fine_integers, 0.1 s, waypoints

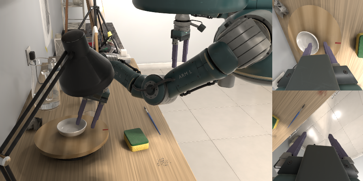R 361 -199 214, 0 0 -100, 0 -100 0, 80. L 482 241 90, 25 25 -94, -66 -66 -35, 41. Camera -131 802 580, 53 -74 -41, -81 -58 0
36092,-19875,21431,31416,12,-2,8000,48169,24105,8951,-25911,10694,-1919,4086

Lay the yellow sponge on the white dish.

36130,-19844,21407,31416,11,-2,8000,46534,22958,10951,-25903,10719,-1989,7986
